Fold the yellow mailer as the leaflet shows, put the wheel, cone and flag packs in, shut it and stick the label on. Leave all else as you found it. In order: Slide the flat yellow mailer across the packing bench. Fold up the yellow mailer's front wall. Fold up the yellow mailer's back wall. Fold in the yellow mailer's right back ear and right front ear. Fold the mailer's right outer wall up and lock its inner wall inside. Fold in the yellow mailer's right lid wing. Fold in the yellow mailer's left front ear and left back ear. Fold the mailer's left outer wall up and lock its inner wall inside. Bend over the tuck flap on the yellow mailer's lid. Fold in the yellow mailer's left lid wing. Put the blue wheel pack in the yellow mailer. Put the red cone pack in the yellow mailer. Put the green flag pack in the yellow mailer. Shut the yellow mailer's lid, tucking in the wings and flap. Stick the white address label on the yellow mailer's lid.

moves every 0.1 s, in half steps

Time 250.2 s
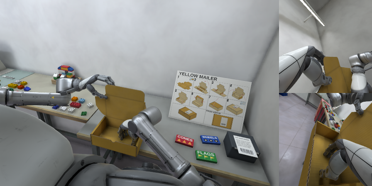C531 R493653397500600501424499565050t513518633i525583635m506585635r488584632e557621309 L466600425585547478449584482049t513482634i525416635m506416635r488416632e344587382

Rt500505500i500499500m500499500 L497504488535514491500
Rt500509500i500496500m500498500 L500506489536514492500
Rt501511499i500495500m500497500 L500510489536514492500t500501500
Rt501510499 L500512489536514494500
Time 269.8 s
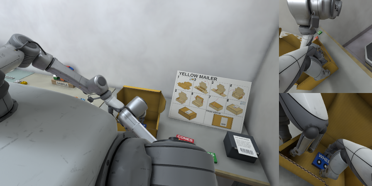C531 R504653426500600500521500598046t513519634i525580635m506580636r489580632e546628330 L476646424500600500404500528005t517461634i524440636m506440636r489442631e385549410

R503498497t500499500i500501500m500500499r500501500 Lt498485495
R505496496m500501500 Lt498485495
R503488497i500501500m500501500r500501500 Lt498485495
R500454496t500500499i500501500m500501500r500501500 Lt498485495
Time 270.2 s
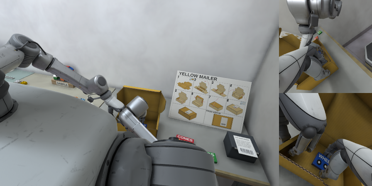C531 R505651426500600500521500598049t513517634i525582636m506582635r489582632e546627330 L476646424500600500404500528005t517461634i524440636m506440636r489442631e385549410

R501416491t500498500i500503500m500503500r500503500 Lt498485495
R516404474t499494500i500507500m500507500r500508500 Lt498485495
R535416458t499492500i500510500m500509500r500511500e534482504 Lt498485495
R563446447t499492500i500510500m500510500r500510500e553490475 Lt498486495
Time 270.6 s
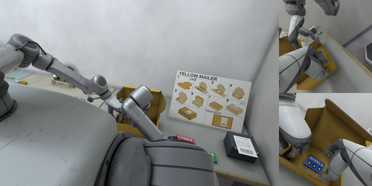C531 R509634420500600501521499598064t512510634i525590636m506590635r489591632e550624332 L476646424500600500404500528005t517461634i524440636m506440636r489442631e385549410

R585474443e563496452 Lt498486495
R595492441t500498500 Lt497485495
R596496443 Lt497485495
R599496457497504499500 Lt497485495
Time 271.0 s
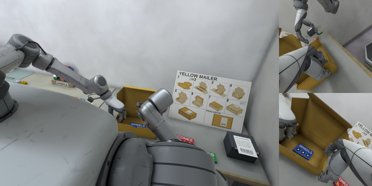C531 R529632408500600501521499598071t512507634i525595636m506595635r489595632e563624319 L476646424500600500404500528005t517461634i524440636m506440636r489442631e385549410

R603498468499510498500 Lt497486495
R608498479499514498500 Lt497486495
R607500484500514500500 Lt497486495
R600514486500512500500 Lt497485495
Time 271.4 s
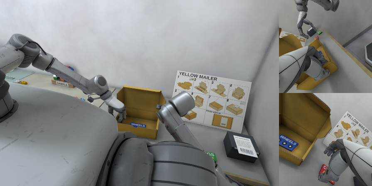C531 R551632404499600500529500596071t512507634i525595636m506595635r489595632e572622308 L476646424500600500404500528005t517461634i524440636m506440636r489442631e385549410

R590534488500512500500e529492454 Lt497485495
R577556489499510498500 Lt497486495
R565572490499510498500 Lt497486495
R540554493 Lt497486495
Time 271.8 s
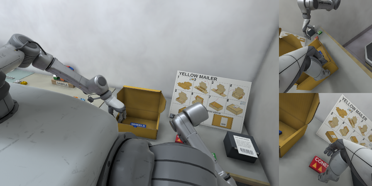C531 R565643402500600499535501594071t512507634i525595636m506595635r489595632e576622298 L477646424500600500404500528005t517461634i524440636m506440636r489442631e385549410

R514522497 Lt497486495
Lt497485495
Lt497486495
Lt497486495
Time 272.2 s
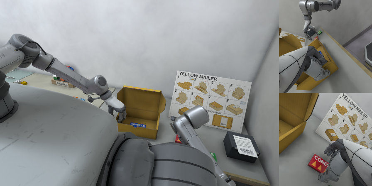C531 R567646402500600500536500593071t512507634i525595636m506595635r489595632e576623296 L477646424500600500404500528005t517461634i524440636m506440636r489442631e385549410

Lt497486495
R497498499 Lt496486495
R496498500 Lt496486495
Lt496486495
Lt496486495
Lt496486495
Lt496486495i500507497
R498504501t501504500i500498500m500497500r500498500 Lt496486495
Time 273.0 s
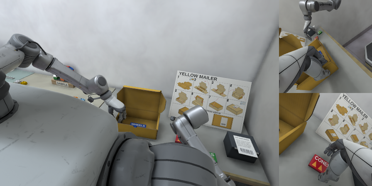C531 R566646402500600500536500593071t512507634i525595636m506595635r489595632e576623297 L477646424500600500404500528005t517461634i524440635m506440636r489442631e385549410

R494516502t501506500i500496500m500495500r500496500 Lt496486495
R494530502t501506500i500496500m500495500r500496500 Lt496486495
R497536499t501505500i500496500m500495500r500496500 Lt496486495
R499532498t501504500i500495500m500495500r500495500 Lt496486495
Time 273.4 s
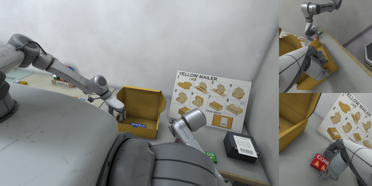C531 R566651403500600499536500593060t513514634i525590636m506589635r489590632e574624296 L477646424500600500404500528005t517461634i525440635m506440636r489442631e385549410

Rt501504501m500495500r500495500 Lt496486495
R497504499t501504501i500495500m500495500r500495500 Lt496486495r499502499
Rt501504500i500495500m500495500r500495500 Lt496486495
Rt501504500i500495500m500495500r500494500 Lt496486495
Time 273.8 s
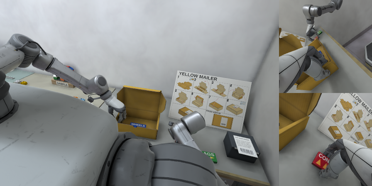C531 R566654403500600500536500593051t513518634i525585636m506584635r489585632e573625295 L477646424500600500404500528005t517461634i525440635m506440636r489442631e385549410

Rt500499500i500495500m500499500r500494500 Lt496486495r500501499
Rt500499500i500494500r500494500 Lt496486495
Rt500506499i500498499m500499499r500499499 Lt496486495
Rt501514498i500497499m500497499r500499499 Lt496486495
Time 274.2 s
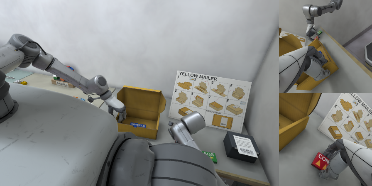C531 R566654403500600500536500593049t513516634i525580636m506582635r489579632e573625295 L477646424500600500404500528005t517461634i525440635m506440636r488442631e385549410

Rt502519497i499495499m500495499r500498499 Lt496486495r500501500
Rt501516497r500499500 Lt496486495
Rt501515498i499492499m500495499r500498500 Lt496486495
Rt501514498 Lt496486495
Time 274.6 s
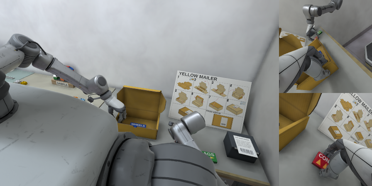C531 R566654403500600500536500593045t514520634i525581635m506581635r489581632e573625295 L477646424500600500404500528005t517461634i525440635m506440636r488441631e385549410

R495478498t501514498 Lt496486495i498507498
R489438500502498499500t501514498 Lt495486495
R477404502502496499500t501514498 Lt495486495
R460396503500494500500t501514498 Lt495486495
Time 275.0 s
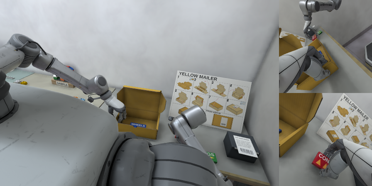C531 R564643403500600501535499594045t514520634i525581635m506581635r489581632e575623298 L477646424500600500404500528005t517461634i525440636m506440636r488441631e385549410

R458416503t501515498 Lt495486495
R475454501t501515498 Lt495486495
R491484499t501515498 Lt495486495
R499498498t501515497m500495499 Lt495486495i499508497
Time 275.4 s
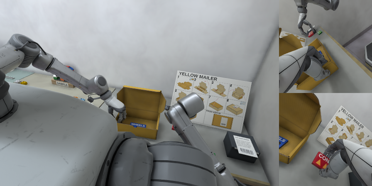C531 R558632404500600500533500594045t514520634i525581635m506581635r489581632e576621304 L476646424500600500404500528005t517461634i524440636m506440636r488441631e385549410

Rt500515497 Lt495486495
Rt500515497 Lt495486495
R493498498500498500500t500514498 Lt495486495
R458498503500494500500t500514498 Lt495486495
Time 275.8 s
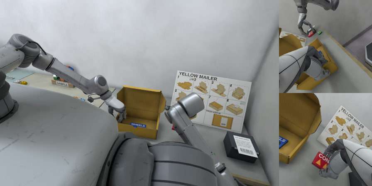C531 R558633404500600500533500594045t514520634i525581635m506581635r489581632e575621305 L477646424500600500404500528005t517461634i525440635m506440636r488441631e385549410

R418496511500490500500t500514498e476506537 Lt495486495
R394496514500486500500t500515497 Lt495486495
R390496515500486500500t500515497 Lt495486495
R392498521500488500500t500515497 Lt495486495
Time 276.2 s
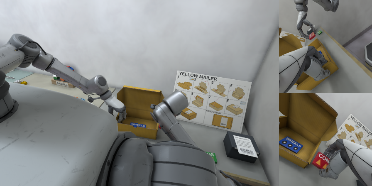C531 R539632407500600500525500597045t514520634i525581635m506581635r489581632e569623313 L477646424500600500404500528005t517462634i525440635m506440636r488442631e385549410

R396498530500492500500t500515498 Lt495486495
R398498542t500514498 Lt495486495
R403500549501498502500t500514498 Lt495486495
R406508552t500515498 Lt495486495
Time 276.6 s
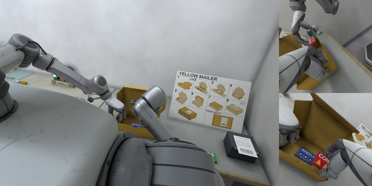C531 R521633414500600500521500598045t513520634i525581635m506581635r489581632e557624327 L476646424500600500404500528005t517462634i525440635m506440636r488442631e385549410

R415520551t500515497 Lt495486495
R435548543t500515497e456502530 Lt495486495
R461572532t500515497 Lt495486495
R485570517t500514498 Lt495486495
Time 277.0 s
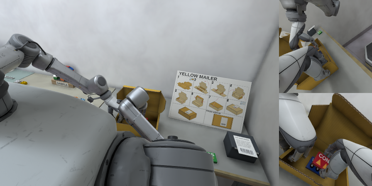C531 R504642425500600499521500598045t514520634i525581635m506581635r489581632e547625334 L476646424500600500404500528005t517462634i525440635m506440636r488441631e385549410

R497550503t500514498 Lt495486495
R503526497t500514498 Lt495486495
R503510497t500515498 Lt495486495
Rt500515498 Lt495486495
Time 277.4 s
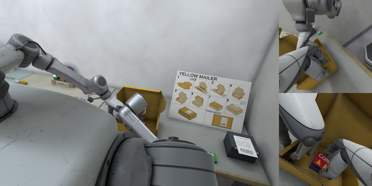C531 R504649426500600500521500598045t513520634i525581635m506581635r489581632e546627331 L476646424500600500404500528005t517462634i525440635m506441636r488442631e385549410

R501498497t500515497 Lt495486495
Rt500515497 Lt495486495
Rt500515497 Lt495486495
R503498497t499514498 Lt495486495
Rt499514498 Lt495486495
R503498497t499514498 Lt495486495
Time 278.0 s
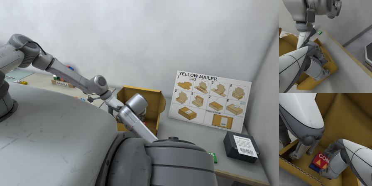C531 R504649426500600500521500598045t513520634i525581635m506581635r489581632e546627331 L476646424500600500404500528005t517462634i525440635m506441636r488442631e385549410

Rt499515497i500493499 Lt495486495
Rt499515497 Lt495486495
Rt499515497 Lt495486495
Rt499508499i500496499m500497499r500499500 Lt495486495
R503498497t500501500i500499500m500499500r500499500 Lt495486495
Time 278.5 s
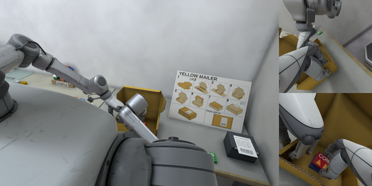C531 R504649426500600500521500598045t514520634i525581635m506581635r489581632e546627331 L476646424500600500404500528005t517462634i525440635m506441636r488442631e385549410

R503496497t500499500i500501500m500501500r500501500 Lt495486495
R503494497 Lt495486495
R502474495t500500499i500501500m500501500r500502500 Lt495486495
R505436490t500499500i500501500m500501500 Lt495486495
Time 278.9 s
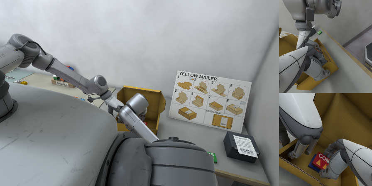C531 R505647425500600500521500598049t513517634i525582635m507582635r489582632e546627331 L476646424500600500404500528005t517462634i525440635m506441636r488442631e385549410

R516416476t499496500i500505500m500504500r500505500 Lt495486495r501501500
R541426458t499492500i500508500m500508500r500509500e539484495 Lt495486495
R568454443t499491500i500510500m500510500r500511500 Lt495486495
R586476440i500508500m500508500 Lt495486495r500502499
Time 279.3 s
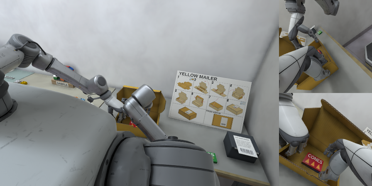C531 R512633418500600501521499598064t512510634i525590636m507590635r489591632e553624329 L476646424500600500404500528005t517462634i525440635m506441636r489441631e385549410

R593490442 Lt495486495
R596494443 Lt495486495
R597496445 Lt495486495r500501500
R597498447e564486428 Lt495486495
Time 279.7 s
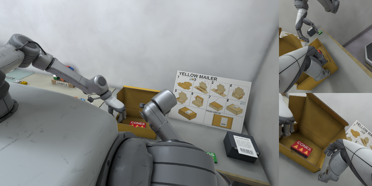C531 R532632407499600501521499598071t511507634i525595635m507594635r489595632e566624315 L476646424500600500404500528005t517462634i525440635m506441636r489442631e385549410

R598498449499498498500 Lt495486495
R598498449 Lt495486495r500502499
R596500449 Lt495486495
R596500449 Lt495486495
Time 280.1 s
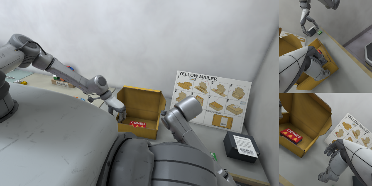C531 R552632396500600501520499598071t511507634i525595635m507594635r489595632e578620298 L477646424500600500404500528005t517462634i525440635m506441636r489442631e385549410

R596498449 Lt495486495
R597498451500498500500 Lt495486495r500501500
R593506453 Lt495486495
R586524456 Lt495486495
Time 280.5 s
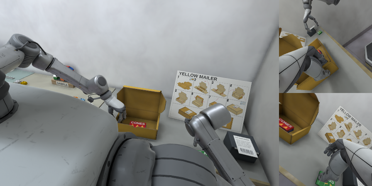C531 R572632386500600501519500598071t511507634i525595635m507594635r489595632e586615281 L477646424500600500404500528005t517462634i525440635m506441636r489442631e385549410

R575546460 Lt495486495r500502499
R564566466499500498500 Lt495486495
R545564474 Lt495486495
R522538485 Lt495486495m500503498
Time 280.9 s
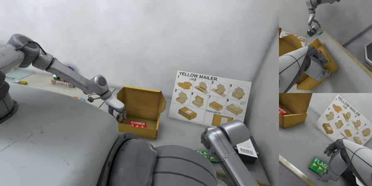C531 R586644379500600500518500598071t511507634i525595635m507594635r489595632e586614268 L477646424500600500404500528005t517462634i525440635m506441636r489442631e385549410

Lt495486495
Lt495486495
Lt495486495m500503499
Lt495486495
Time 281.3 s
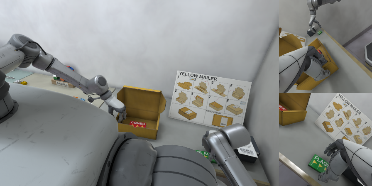C531 R586646378500600500518500598071t511507634i525595635m507594635r489595632e585614267 L477646424500600500404500528005t517462634i525440635m507441635r489442631e385549410

Lt495486495
R496496500 Lt495486495
R494496500 Lt495486495
Lt495486495
R497498499 Lt495486495
Lt495486495
Rt500502500i500499500m500499500 Lt495486495
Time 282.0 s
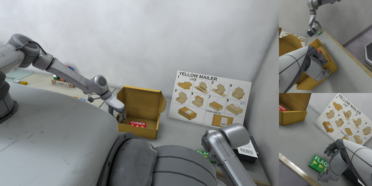C531 R586646379500600500518500598071t511507634i525595635m507594635r489595632e585614268 L477646424500600500404500528005t517462634i525440635m507441635r489442631e385549410

R498510501t501506500i500496500m500495500r500496500 Lt495486495
R496524501i500495500 Lt495486495
R496536501t501505500i500495500m500495500r500496500 Lt495486495
R497536499t501504500i500495500m500495500r500495500 Lt495486495
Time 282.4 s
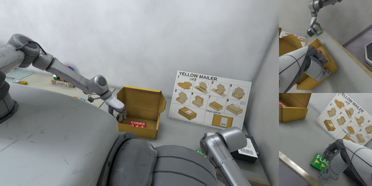C531 R586651379500600500518500598060t512513634i525589635m507589635r489590632e583616268 L477646424500600500404500528005t517462634i525440635m507441635r489442631e385549410

R497526499t501504500i500495500m500495500r500495500 Lt495486495
Rt501504500i500495500m500495500r500495500 Lt495486495
R497500497500498500500t501504500i500495500m500495500r500495500 Lt495486495
Ri500495500m500495500r500495500 Lt495486495
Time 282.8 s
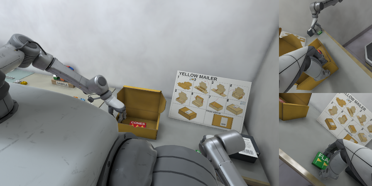C531 R586654379500600500518500598050t513518634i525584636m507583635r489585632e582617267 L477646424500600500404500528005t517462634i525440635m507441635r489442631e385549410

Rt501504500i500495500m500495500r500494500 Lt495486495
Rt500499500i500498500m500500499r500494500 Lt495486495
Rt500505500i499498500m500499500 Lt495486495
Rt501511498i499496499m500498499r500498499 Lt495486495
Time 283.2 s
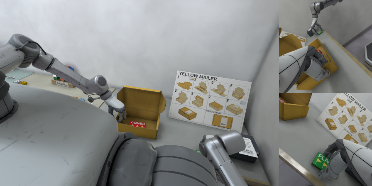C531 R585654379500600500518500598048t513517634i525581636m507581635r489580632e582617267 L477646424500600500404500528005t517462634i525440635m507441635r489442631e385549410

Rt501516498i499492499m500496500r500496499 Lt495486495
Rt501515498m500496499 Lt495486495
Rt501515498i500491499m500495499r500496499 Lt495486495
Rt501514498 Lt495486495
Rt501515498 Lt495486495
Rt501515497 Lt495486495
Rt501515497 Lt495486495
R499498498t500515497 Lt495486495
Rt500515498 Lt495486495
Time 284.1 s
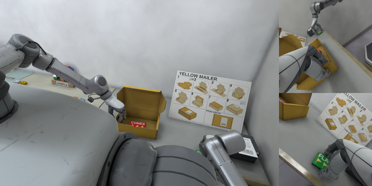C531 R586654379500600500518500598045t513519634i525580636m507580635r489579631e582617267 L477646424500600500404500528005t517462634i525440635m507441635r489442631e385549410

Rt500515498 Lt495486495
Rt500515498 Lt495486495
Rt500515498 Lt495486495
R496484500t500515497 Lt495486495
R491444504t500515497 Lt495486495
R480408510t500515497r500497500 Lt495486495
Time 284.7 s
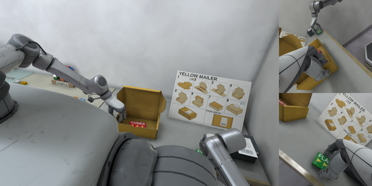C531 R585652379500600500518500598045t513519634i525580636m507580635r489579631e584616268 L477646424500600500404500528005t517462634i525440635m507441635r489442631e385549410

R465394516500502500500t500515498 Lt495486495
R462412517t500515498 Lt495486495
R474450510t500515498 Lt495486495
Rt500515498r500496499 Lt495486495
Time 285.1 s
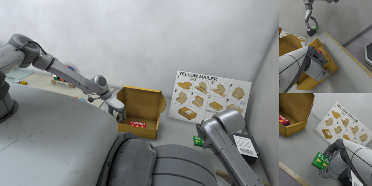C531 R579633383500600500519500598045t513519634i525580636m507580635r489579632e588612275 L477646424500600500404500528005t517462634i525440635m507441635r489442631e385549410

R499496498t500515498 Lt495486495
Rt500515498 Lt495486495
R483498507t500515497r500497499 Lt497491497i499504498m500502499r500501500
R446498526t500515497 L497496499t499499500i500501500m500501500r500501500
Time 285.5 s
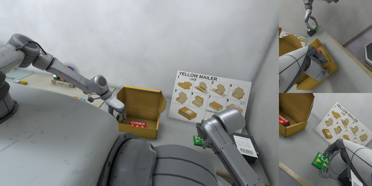C531 R578633383500600500519500598045t513518634i525580636m507580635r489579631e588612276 L477645424500600500404500528005t516462634i525440635m507441635r489442631e385549410

R414496543t500515497 L497494499t500501500i500499500m500499500r500499500
R399496550500502500500t500515498 L497492499
R399496550t500515498r500498500 L499476496i500499500m500499500r500498500
R399498550t500515498 L498436490t500501500i500499500m500498500
